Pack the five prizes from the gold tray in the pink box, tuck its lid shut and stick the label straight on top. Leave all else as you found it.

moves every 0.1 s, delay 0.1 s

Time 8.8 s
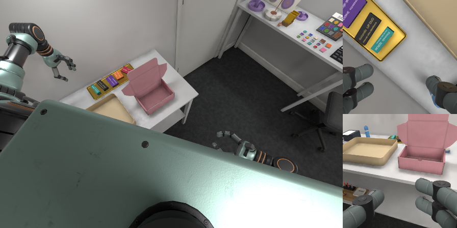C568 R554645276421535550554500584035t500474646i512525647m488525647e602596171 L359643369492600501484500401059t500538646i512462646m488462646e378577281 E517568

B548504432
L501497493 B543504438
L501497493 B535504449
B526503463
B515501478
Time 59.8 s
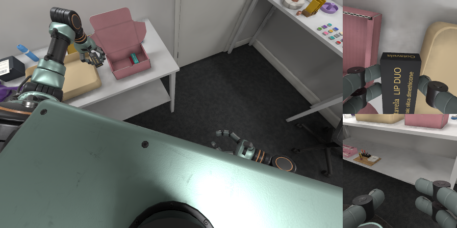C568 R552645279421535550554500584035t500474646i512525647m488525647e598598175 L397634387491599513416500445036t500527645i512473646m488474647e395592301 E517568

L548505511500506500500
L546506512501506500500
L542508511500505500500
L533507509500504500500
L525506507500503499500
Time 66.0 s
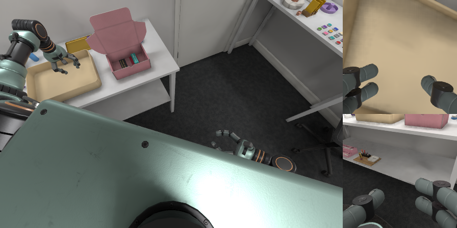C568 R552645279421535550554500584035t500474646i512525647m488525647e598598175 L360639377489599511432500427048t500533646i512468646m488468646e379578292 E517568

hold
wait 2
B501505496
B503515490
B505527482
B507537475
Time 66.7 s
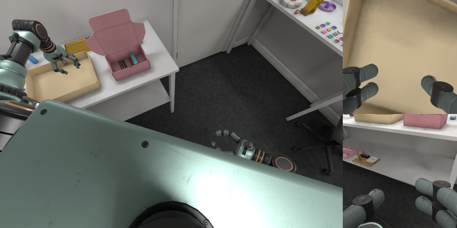C567 R552645280421534550553500584035t500474646i512525647m488525647e598598176 L360638378488599511432500427048t500533646i512468646m488468646e378578292 E517568

B510546469
B512553464
B513558460
B514563455
B515566454
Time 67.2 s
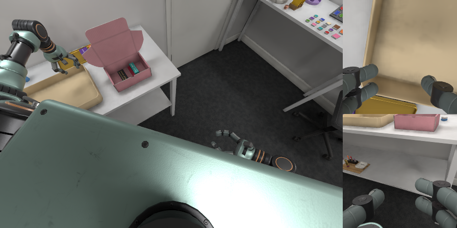C567 R552645279421535550554500584035t500474646i512525647m488525647e602598176 L360639377489599511432500427048t500533646i512468646m488468646e381578289 E517568

B516568453
B516567454
B515563456
B513558459
B511552463
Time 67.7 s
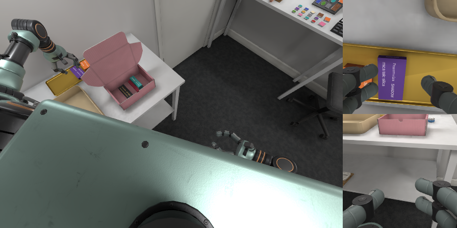C568 R554644277421536550554500584035t500474646i512525647m488525647e606597170 L362641375489599510432500427048t500533646i512468646m488468646e384576284 E517568

B509544469
B508535476
B506527482
L500499496 B503516489
hold
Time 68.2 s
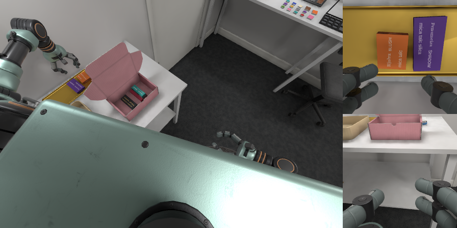C568 R555644277421535550554500584035t500474646i512525647m488525647e605595172 L363640375489599510431500427048t500533646i512468646m488468646e382575287 E517568

L506493495
hold
L503498498500499501500
R499500499
L497502498
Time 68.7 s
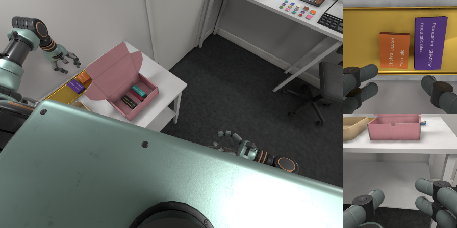C568 R556644278421535550554500584035t500474646i512525647m488525647e603596174 L364638376488599510432500427048t500533646i512468646m488468646e381575290 E517568

L500500498
hold
hold
hold
R502500498 L503510500t500502500i500499500m500498500
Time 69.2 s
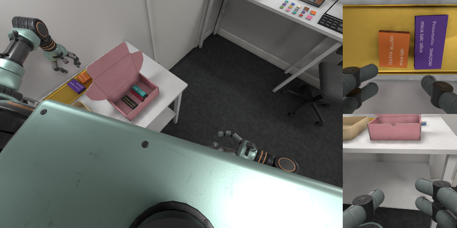C568 R556644278421535550554500584035t500474646i512525647m488525647e604596174 L364639376488599510432500427048t500533646i512468646m488468646e382576290 E517568

L505522502t500508500i500493500m500493500
L507530504
R501501498 L506531504
L505528501501500500500t500502500
L503523499
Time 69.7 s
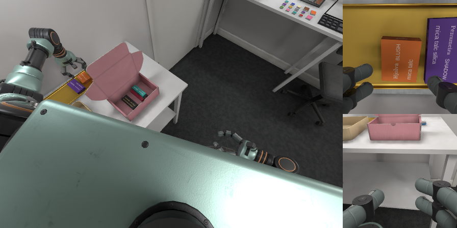C568 R556644278421535550554500584035t500474646i512525647m488525647e605595174 L366652379489599510432500427062t500540646i512461646m488461646e389585293 E517568

L501518498
L501514497
L501508497
hold
hold
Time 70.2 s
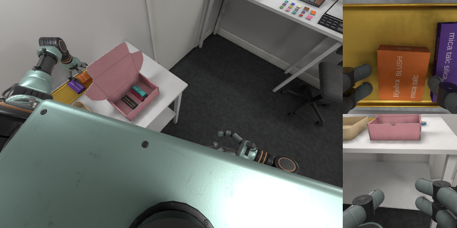C568 R556644278421535550554500584035t500474646i512525647m488525647e605596174 L367660379489599511432500427062t500540646i512461646m488461646e393589294 E517568

hold
hold
L502498497
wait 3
L502498499
L504498501
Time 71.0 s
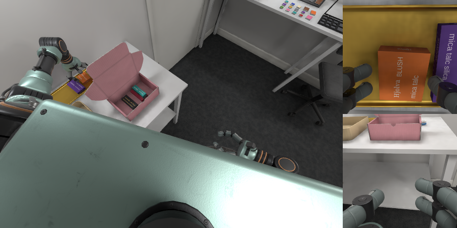C568 R556644278421535550554500584035t500474646i512525647m488525647e605596174 L367660379489599511432500427062t500540646i512461646m488461646e392589294 E517568

L506499502
L506499502
hold
hold
L500500496
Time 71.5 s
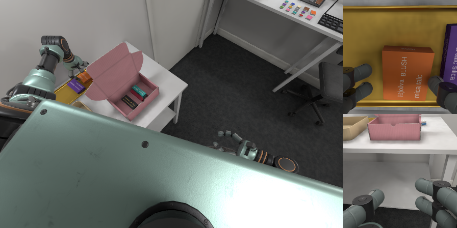C568 R556644278421535550554500584035t500474646i512525647m488525647e605596174 L369659380489599511432500427062t500541646i512461646m488461646e394590296 E517568

L499502496
L500505496
L501508497
L501506497
hold
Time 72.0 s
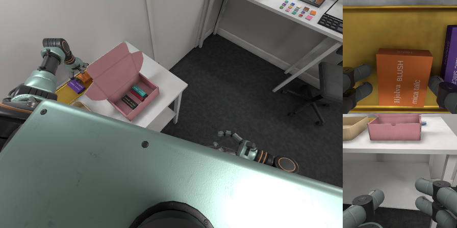C568 R556644278421535550554500584035t500474646i512525647m488525647e605596174 L368662380489599511432500427063t500541646i512461646m488461646e395591296 E517568

hold
Lt500496500i500504500m500504500
Lt500495500i500505500m500505500
Lt500495500i500505500m500505500
Lt500495500i500505500m500505500
Lt500498500i500505500m500505500
Li500501500m500501500
Lt500494499i500503500m500503500
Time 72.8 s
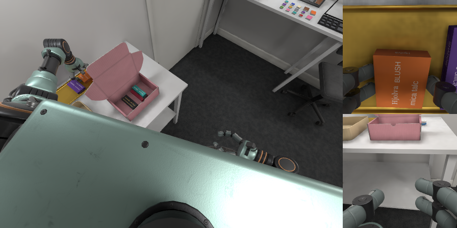C568 R556644278421535550554500584035t500474646i512525647m488525647e605596174 L368662380489599511432500427053t500537646i512466647m488466647e395591296 E517568

Lt500490498i500505499m500505499
L501497497t500490498i500506499m500506499
L501489497t500490498i500508499m500508499
L501478498
L501467498
L501459497500501500500
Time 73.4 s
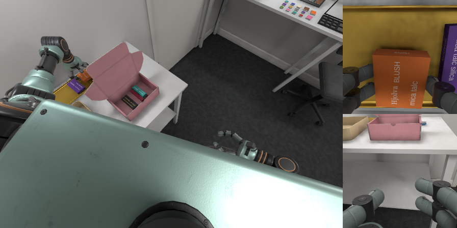C568 R556644278421535550554500584035t500474646i512525647m488525647e605596174 L368660380489599511432500427052t500535645i512466647m488466647e393589295 E517568

L501456496500503500500
L501459495500505500500
L501467495500505500500
L501476496500505500500
L502488497
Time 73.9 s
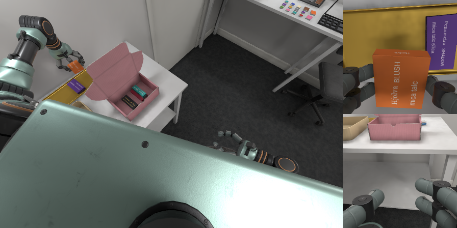C568 R556644278421535550554500584035t500474646i512525647m488525647e605596174 L368639380489599511428500430051t500535645i512466647m488466647e385579292 E517568

L501495497
hold
hold
hold
B499495504
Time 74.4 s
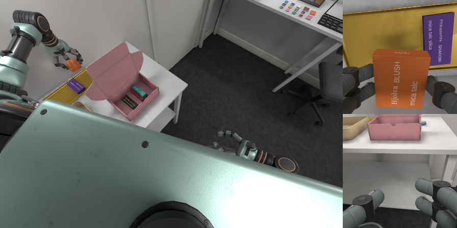C568 R556644278421535550554500584035t500474646i512525647m488525647e605596174 L369635379490599512426500433051t500535645i512466647m488467647e384577292 E517568

B498485511
B497473521
B496461529
L499496491 B495452536
B494445540
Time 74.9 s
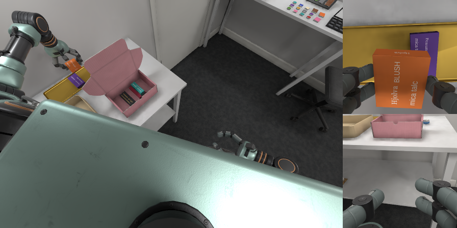C568 R555644276421535550554501584035t500474646i512525647m488525647e603595170 L367636377490599511426499433051t500535645i512466647m488466647e381576288 E517568

L498498494 B494441545
B494436549
B495435550
B494433551
B493432551
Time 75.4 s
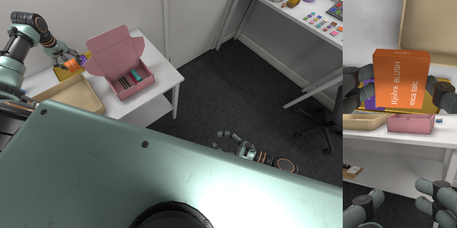C568 R553644278421535550554500584035t500474646i512525647m488525647e596596173 L365634379489599512426500433051t500535645i512466647m488467647e378577295 E517568

L499505502 B493434550
L499506505 B495440546
R499502504 B496446542
B496453537
B496460531
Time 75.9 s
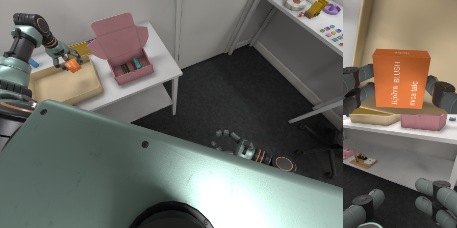C567 R552645280421535550554500584035t500474646i512525647m488525647e598598176 L365635380490599512426500433051t500535645i512466647m488467647e381579295 E517568

B497471522
B498481515
B499492507
hold
hold
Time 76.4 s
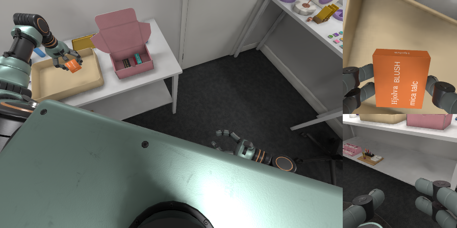C567 R552645280421535550553500584035t500474646i512525647m488525647e597598176 L364635380489599512426500433051t500535645i512466647m488467647e380579295 E517568

hold
hold
hold
hold
hold
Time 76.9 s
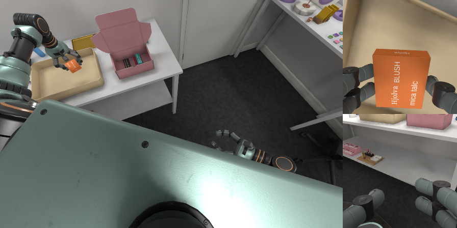C568 R552645279421535550554500584035t500474646i512525647m488525647e598598175 L365635380489599512426500433051t500535645i512466647m488467647e381579295 E517568

hold
L513499503500502500500
L528498506500504500500
L543497509500506500500
L549497510500507500500
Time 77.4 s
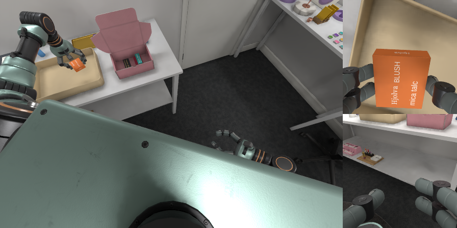C568 R553645279421535550554500584035t500474646i512525647m488525647e598598175 L372635382490599512423500436051t500535645i512466647m488467647e383581296 E517568

L553497511500507500500
L554498511500507499500
L553500510500508499500
L553502510500508500500
L553503511500508500500
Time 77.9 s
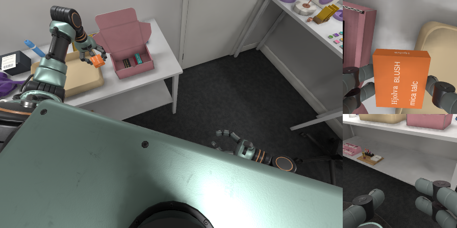C568 R552645279421535550554500584035t500474646i512525647m488525647e598598175 L400634388492599513415500447051t500535645i512466647m488467647e396593302 E517568

L554505511500508500500
L553507510500508500500
L550508509500508500500
L540508508501507500500
L528506505501505500500
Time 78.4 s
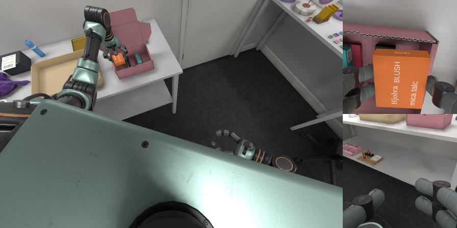C568 R552645279421535550554500584035t500474646i512525647m488525647e598598175 L425637393494599514409500459051t500535645i512466647m488467647e417602310 E517568

L514504502
L505501500
hold
hold
hold
hold
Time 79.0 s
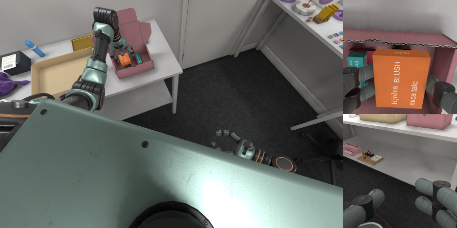C568 R552645279421535550554500584035t500474646i512525647m488525647e598598175 L433639395494599515407500463051t500535645i512466647m488467647e424603311 E517568

L498501499
L498502500
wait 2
L500500499
hold
L497502505
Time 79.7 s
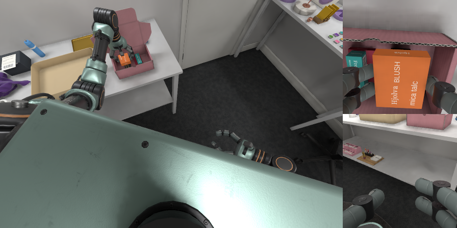C568 R552645279421535550554500584035t500474646i512525647m488525647e598598175 L432639395494599515407500463051t500535645i512466647m488467647e424603311 E517568

L493506516
L490511524
L490515527500501500500
L491522521
L496530510500500500500
